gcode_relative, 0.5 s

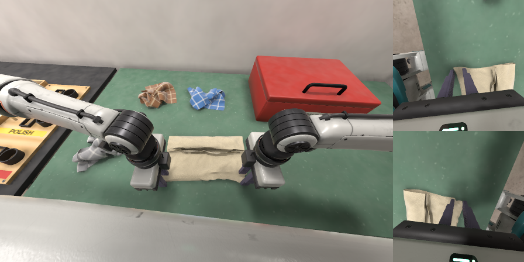R 297 -133 815, 0 3 -100, -100 -7 0, 26. L 266 127 814, -1 -3 -100, 100 7 -1, 26. Base. Head 6 54. Camera 142 7 1268, 58 6 -81, 10 -99 0

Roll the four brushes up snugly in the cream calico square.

T1 G91 G1 X2.6 Y0.5 Z-1.9 A0.0 B0.0 C0.0 S16.0
T2 G91 G1 X2.9 Y-0.1 Z-1.5 A0.1 B0.2 C0.0 S14.6
